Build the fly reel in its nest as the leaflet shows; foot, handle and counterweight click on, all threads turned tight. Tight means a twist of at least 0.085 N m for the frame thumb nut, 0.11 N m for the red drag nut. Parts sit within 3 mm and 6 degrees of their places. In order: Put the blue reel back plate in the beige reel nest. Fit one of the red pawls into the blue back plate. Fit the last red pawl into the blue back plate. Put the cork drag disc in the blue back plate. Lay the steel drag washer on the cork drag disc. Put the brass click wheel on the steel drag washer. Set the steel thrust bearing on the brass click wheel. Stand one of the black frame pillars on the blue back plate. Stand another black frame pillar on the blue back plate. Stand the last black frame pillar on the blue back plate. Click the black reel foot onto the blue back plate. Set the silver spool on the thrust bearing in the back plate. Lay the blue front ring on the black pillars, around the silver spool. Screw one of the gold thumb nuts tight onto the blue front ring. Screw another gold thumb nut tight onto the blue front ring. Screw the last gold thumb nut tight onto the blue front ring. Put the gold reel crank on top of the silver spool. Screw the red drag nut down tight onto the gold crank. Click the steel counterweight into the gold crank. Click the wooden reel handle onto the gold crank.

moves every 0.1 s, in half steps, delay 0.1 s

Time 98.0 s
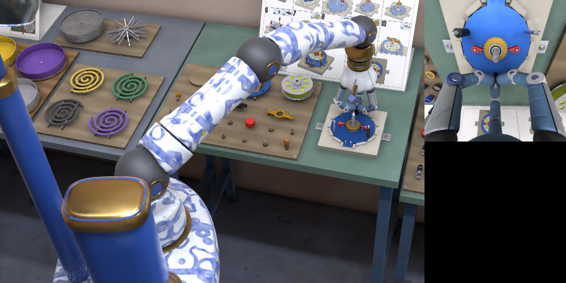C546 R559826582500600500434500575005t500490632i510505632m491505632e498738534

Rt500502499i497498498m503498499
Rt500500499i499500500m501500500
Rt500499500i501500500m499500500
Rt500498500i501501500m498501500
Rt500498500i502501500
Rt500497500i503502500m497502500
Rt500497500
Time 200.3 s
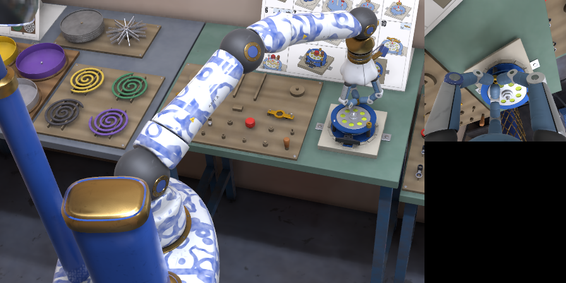C546 R559820582500600500506500400008t500488632i511506632m489506632e490738543

R500500500500618500500t500503498i495498497m504497497
R500500500500596500500t500501499i498499499m501499499
R500500500500568500500t500499500i501500500m499500500
R500500500500514500500t500498500i501501500m499501500
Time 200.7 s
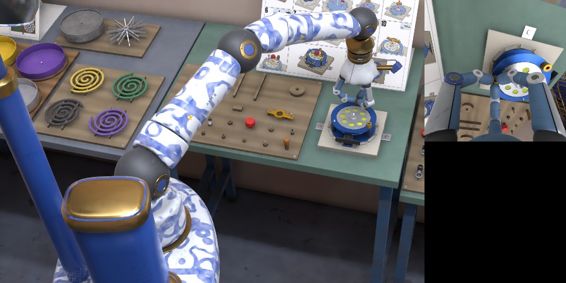C546 R559820582500600500436500423008t500488632i511505632m489506632e488740545

R500502500500464500500t500498500i502502500m498501500
R500500500500420500500t500497500i502502500m497502500
R500500500498394500500i503502500m497502500e503496492
R500498500498382500500t500498500i502501500
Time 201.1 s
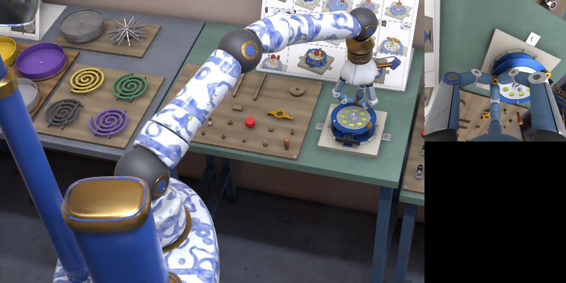C546 R559820582500600500463500407013t500485632i513507632m487507632e489739544

R500500500500378500500
R500498498500378500500
R500500500500378500500m500501501
R500500500500380500500t500499501
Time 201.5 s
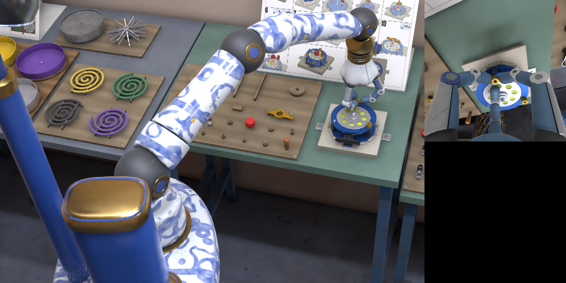C546 R559820582500600500548500412016t500484632i514508632m486508632e490738542

R500500500500380498500
R500498500498380498500
R498498500498378500500i501501501
R500500500498378500500
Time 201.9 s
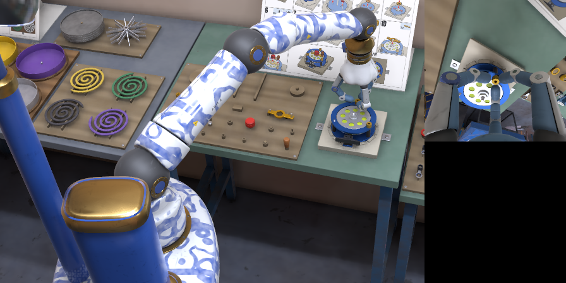C546 R559820582500600500598500481017t500483633i514508632m486509633e492736540

R500500498498380500500
R500498500500380500500
R500498500500380500500
R500500500498380500500
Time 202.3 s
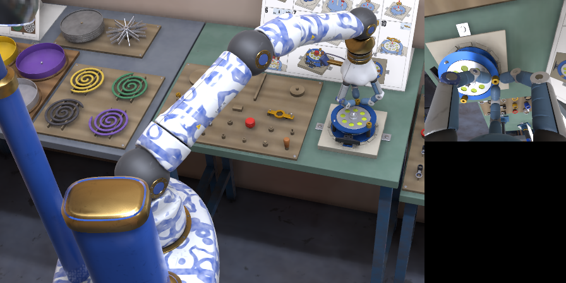C546 R559820582500600500578500563018t500483633i515509633m486509633e494735537

R500500500498378500500
R500500500498380500500
R500500498498380500500
R498500500498380500500
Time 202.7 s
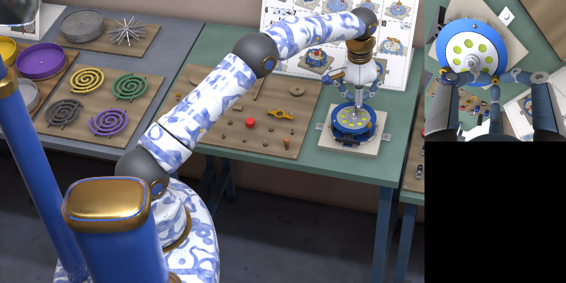C546 R559820582500600500502500600018t500483633i515509633m486509633e497735534

R500500500498380500500
R500500500500380500500
R500500500500380500500
R500500500500378498500
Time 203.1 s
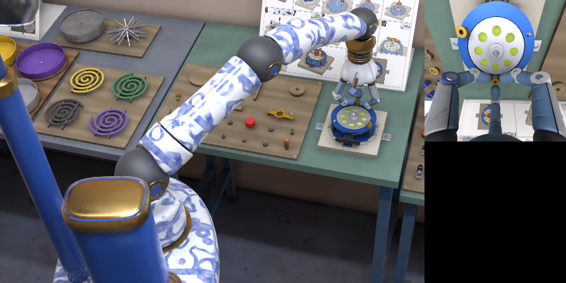C546 R559820583499600500425500566018t500483633i515509633m486509633e499736531

R500500500498378498500
R498498500498378500500
R500500500498384500500t500503500i497498500m502498500
R500500500500404500500t500505500i495497500m504497500
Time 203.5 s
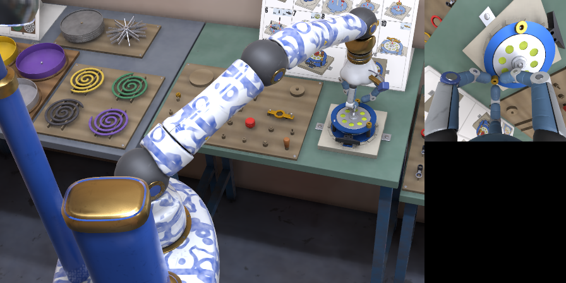C546 R558820583500600500401500485018t500483633i515509633m486509633e501736529

R500500500500430500500t500505500m504497500
R500500500500462500500t500505500i495497500m505497500
R500500500500486500500t500499500i499500500m505497500
Rt500502498i497498497m503499498
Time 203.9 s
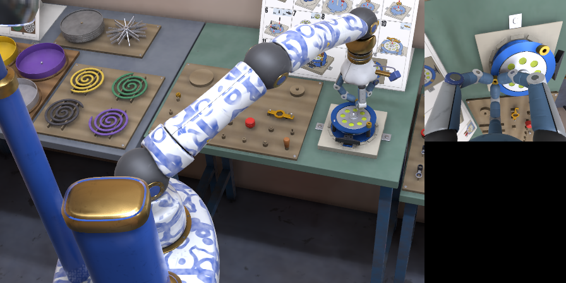C546 R559820583500600500417500445009t500487634i511506634m489506633e502737527

Rt500504496i495496495m505497495
R500500500500506500500t500506495i492495493m507496493
R500500500500524500500t500504497i495497496m504498496
R500500500500550500500t500503498i495497497
